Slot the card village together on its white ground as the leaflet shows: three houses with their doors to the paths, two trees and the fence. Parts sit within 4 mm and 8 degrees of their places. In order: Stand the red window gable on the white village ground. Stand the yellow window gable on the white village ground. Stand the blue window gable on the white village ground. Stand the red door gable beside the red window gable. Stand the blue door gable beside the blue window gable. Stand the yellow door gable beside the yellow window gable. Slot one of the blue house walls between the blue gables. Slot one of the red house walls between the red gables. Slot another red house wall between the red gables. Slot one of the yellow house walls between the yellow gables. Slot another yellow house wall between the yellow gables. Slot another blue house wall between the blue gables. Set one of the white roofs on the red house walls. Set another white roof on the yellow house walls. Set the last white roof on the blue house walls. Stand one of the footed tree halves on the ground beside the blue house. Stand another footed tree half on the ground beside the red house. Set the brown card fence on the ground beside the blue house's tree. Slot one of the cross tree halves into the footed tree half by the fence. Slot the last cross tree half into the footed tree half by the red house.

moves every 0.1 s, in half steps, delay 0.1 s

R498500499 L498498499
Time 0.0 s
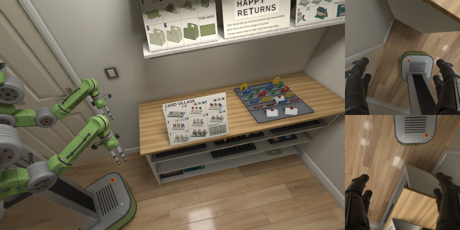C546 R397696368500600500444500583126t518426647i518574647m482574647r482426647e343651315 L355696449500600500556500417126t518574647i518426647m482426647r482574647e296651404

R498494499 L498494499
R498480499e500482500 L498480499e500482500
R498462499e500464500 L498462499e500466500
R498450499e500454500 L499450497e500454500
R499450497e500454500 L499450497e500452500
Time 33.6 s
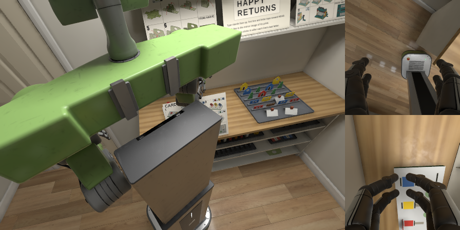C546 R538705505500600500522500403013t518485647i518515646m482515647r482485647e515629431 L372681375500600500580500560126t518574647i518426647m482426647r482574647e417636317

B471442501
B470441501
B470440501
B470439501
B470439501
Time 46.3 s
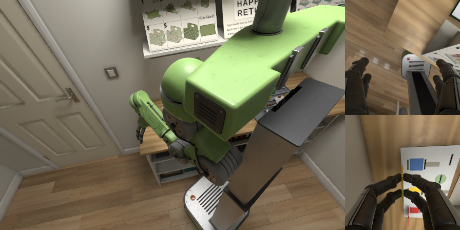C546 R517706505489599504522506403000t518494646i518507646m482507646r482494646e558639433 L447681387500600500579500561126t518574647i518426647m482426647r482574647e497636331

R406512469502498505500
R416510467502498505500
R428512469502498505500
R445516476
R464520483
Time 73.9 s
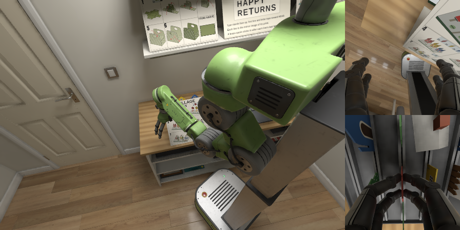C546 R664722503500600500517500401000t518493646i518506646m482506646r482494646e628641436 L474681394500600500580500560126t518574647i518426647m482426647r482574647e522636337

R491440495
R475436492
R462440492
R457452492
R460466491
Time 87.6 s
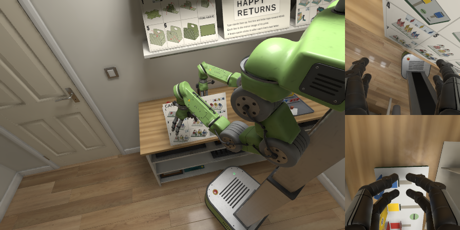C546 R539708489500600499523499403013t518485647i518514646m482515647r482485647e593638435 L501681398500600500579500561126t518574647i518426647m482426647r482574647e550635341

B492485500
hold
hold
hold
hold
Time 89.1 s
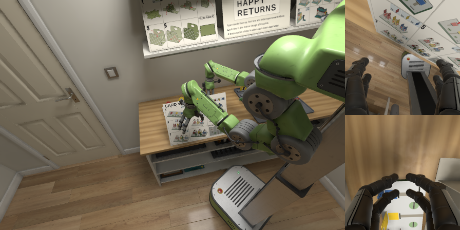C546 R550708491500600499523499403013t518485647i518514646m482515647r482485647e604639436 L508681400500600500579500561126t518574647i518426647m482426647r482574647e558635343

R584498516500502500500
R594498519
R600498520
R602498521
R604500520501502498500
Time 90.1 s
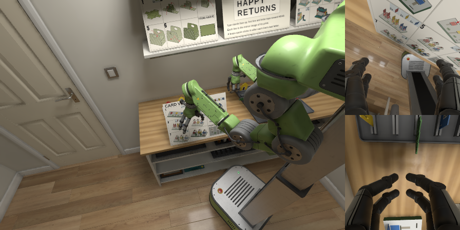C546 R601708502500600500521500402013t518485647i518514646m482515647r482485647e628646430 L508681400500600500579500561126t518574647i518426647m482426647r482574647e558635343

R602498521500502500500
R602498521
R603498519501502498500
R604498520
R602496521501502498500
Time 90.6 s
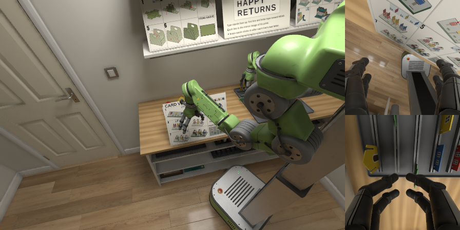C546 R629708508499600499520500402013t518485647i518514646m482515647r482485647e637645432 L508681400500600500579500561126t518574647i518426647m482426647r482574647e558635343

R602498521
R602498521501502498500
R603498519
R601496518
R598496519501502498500
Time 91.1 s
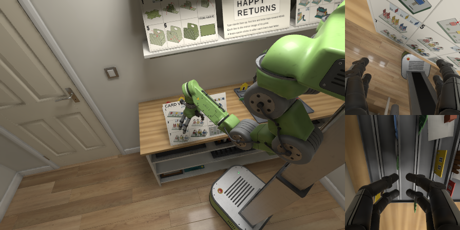C546 R657707514499600499518500402013t518485647i518514646m482515647r482485647e646643438 L508681400500600500579500561126t518574647i518426647m482426647r482574647e558635343

R592496518
R582496515
R566496511
R554496510
R539496507
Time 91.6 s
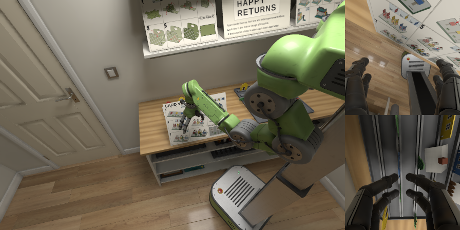C546 R681707519500600499517499402013t518485647i518514646m482515647r482485647e656638447 L509681400500600500579500561126t518574647i518426647m482426647r482574647e558635343

R528496503
R512498499
hold
R499498497
hold
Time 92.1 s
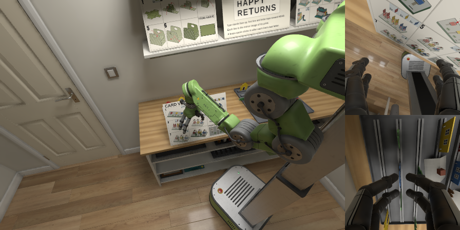C546 R687707521500600500517500402013t518485647i518514646m482515647r482485647e659636449 L508681400500600500579500561126t518574647i518426647m482426647r482574647e558635343

R499500497
R495510502
R492522507
R493536505
R496548503503502499500
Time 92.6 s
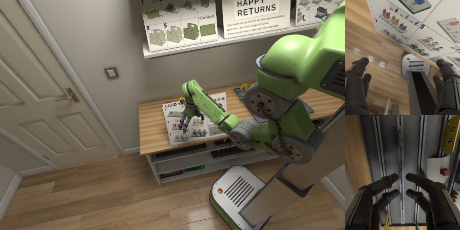C546 R686711522500600499517499401013t518485647i518514646m482515647r482485647e659636450 L508681400500600500579500561126t518574647i518426647m482426647r482574647e558635343

R498548499
R499540497t500503500i500498500m500497500r500503500
R501528498t500505500i500496500m500494500r500505500
R500518496t500505500i500496500r500505500
R500508496t500505500i500495500m500494500r500505500
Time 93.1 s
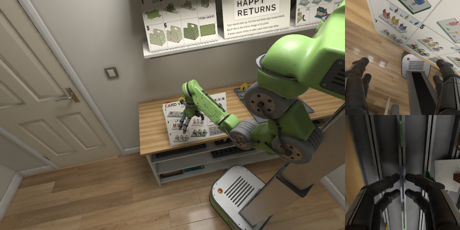C546 R686722523500600500516500401007t518489647i518512646m482511647r482489647e660638453 L508681400500600500579500561126t518574647i518426647m482426647r482574647e558635343

Rt500505500i500495500m500494500r500505500
Rt500505500i500495500r500505500
Rt500500499i500495500m500499499r500501500
Rt500505497i500493496m500490495r500508496
Rt500511494i500486492m500483491r500515492
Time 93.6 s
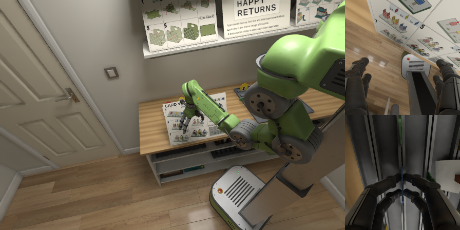C546 R686723522500600500516500401000t518492647i518508647m482508647r482492648e660638452 L508681400500600500579500561126t518574647i518426647m482426647r482574647e558635343

Rt500515493i500482490m500479489r500521489
hold
R499496497r500519490
R499482497
R499464497
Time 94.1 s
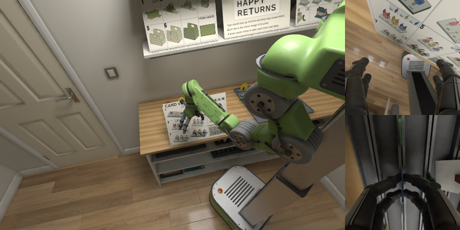C546 R686722522500600500516500401000t518494646i518507646m482506647r482494646e660638452 L508681400500600500579500561126t518574647i518426647m482426647r482574647e558635343

R499444497
R497430496
R489420495
R475422492
R460446491
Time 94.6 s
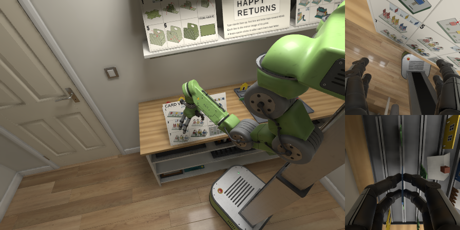C546 R684705522501600501516501401000t518494646i518507646m482506647r482494646e658637449 L508681400500600500579500561126t518574647i518426647m482426647r482574647e558635343

R451472486
R455488488
R469494491
R483498494
hold
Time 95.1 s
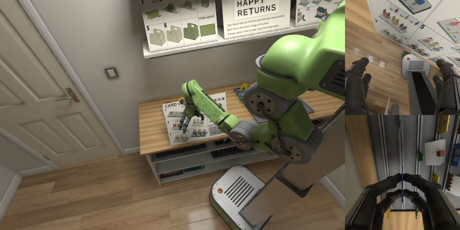C546 R674700520501600501516501401000t518494646i518507646m482506646r482494646e653638445 L508681400500600500579500561126t518574647i518426647m482426647r482574647e558635343

hold
hold
B500501500
B504509500
R499496497 B511521500
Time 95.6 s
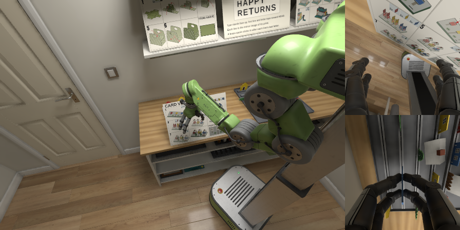C546 R673700520500600500516500401000t518494646i518507646m482506646r482494646e653638445 L508681400500600500579500561126t518574647i518426647m482426647r482574647e558635343

B515530500
B514530500
B510521500
hold
hold
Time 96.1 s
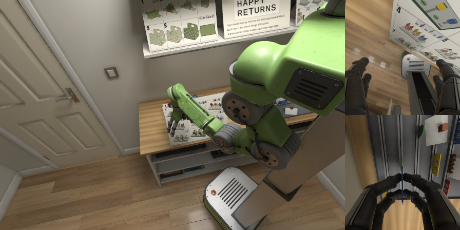C546 R656699516502600501517500401000t518494646i518507646m482506646r482494646e638638442 L490682396501600500579499561126t518574647i518426647m482426647r482574647e543636340

hold
hold
hold
hold
hold
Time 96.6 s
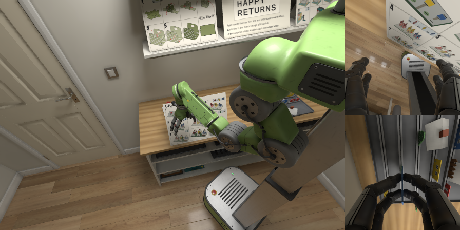C546 R661700517500600500516500401000t518494646i518507646m482506646r482494646e639638442 L496681397499600500579501561126t518574647i518426647m482426647r482574647e544635340

hold
hold
hold
R497488496 L505498498
R482474495
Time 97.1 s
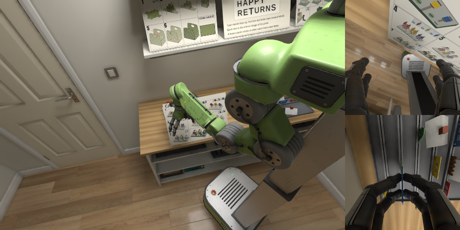C546 R659700517500600500516500401000t518494646i518507646m482506646r482494646e638638442 L494681397500600500579500561126t518574647i518426647m482426647r482574647e543635340

R456476489
R431486481
R413498478501498503500
R405506476502498505500
R403512475500498504500
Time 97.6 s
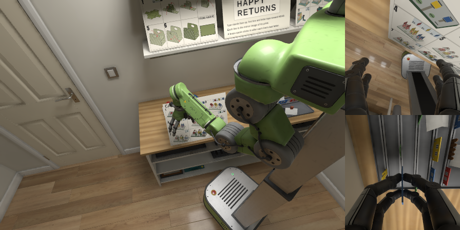C546 R643696513500600501517501401000t518494646i518507646m482506646r482494646e633639437 L493681397500600500579500561126t518574647i518426647m482426647r482574647e543636340

R400514476500498504500
R397514474502498505500
R395512473502498505500
R397512474501498507500r500520489
R397512474
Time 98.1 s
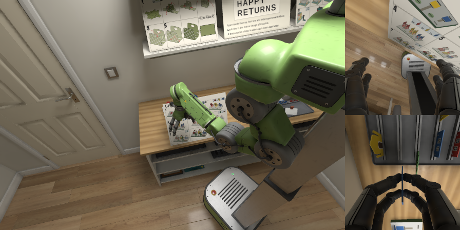C546 R615700507496600503519503402000t518494646i518507646m482506646r482494646e624644429 L494681397500600500579500561126t518574647i518426647m482426647r482574647e543636340

R397512474500498504500
R398510475502498505500
R398510475502498505500
R398512475502498505500
R398512475501498507500
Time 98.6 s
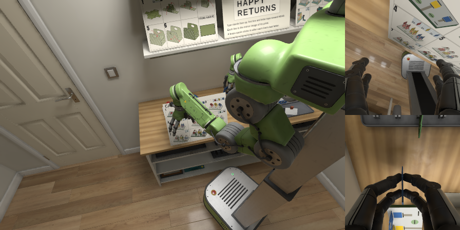C546 R586704500493600503520505402000t518494646i518507646m482506647r482494646e616647426 L494681397500600500579500561126t518574647i518426647m482426647r482574647e543636340

R397512474501498507500
R398510475502498505500
R398510475502498505500
R398512475502498505500
R397512477502498505500
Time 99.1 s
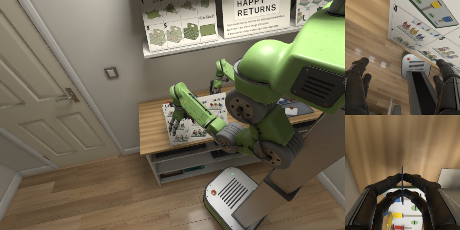C546 R558707494489599504522506403000t518494646i518507646m482506647r482494646e607648426 L494681397500600500579500561126t518574647i518426647m482426647r482574647e543636340

R399510477504498506500
R402510477504498506500
R410510478502498505500
R422510480
R440514485
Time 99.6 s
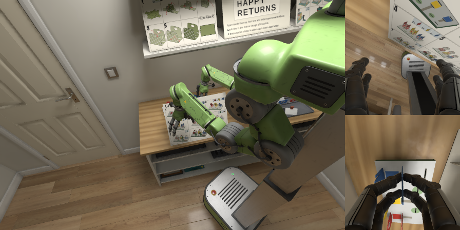C546 R531711488485599505523508403000t518494646i518507646m482506647r482494646e595646429 L494681397500600500579500561126t518574647i518426647m482426647r482574647e543636340

R458518490501500503500
R478520495
R495518497
R503510499
hold
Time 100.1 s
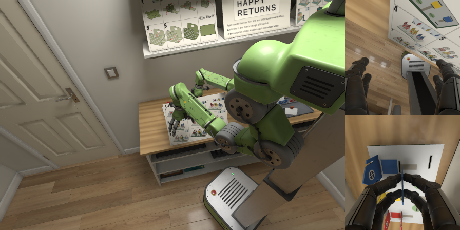C546 R523716486484599505523509403000t518494646i518507646m482506647r482494646e589644430 L494681397500600500579500561126t518574647i518426647m482426647r482574647e543636340

hold
hold
R499508511500498500500
R499516520
R501514516500498500500
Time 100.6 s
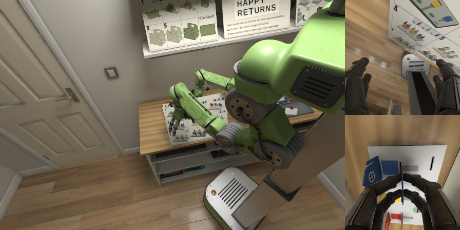C546 R523718488484599505524509403000t518494646i518507646m482506647r482494646e588644431 L494681396500600500579500561126t518574647i518426647m482426647r482574647e543635340

R506510505
R510504498
R515504497
R516504499
R514504498
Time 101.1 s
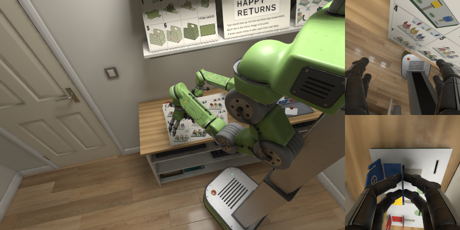C546 R524719489484599505525509404000t518494646i518507646m482506646r482494646e588643433 L494681396500600500579500561126t518574647i518426647m482426647r482574647e543635340

R514504498
R515504497
R515504497
R514506498499500497500
R508506502497500492500
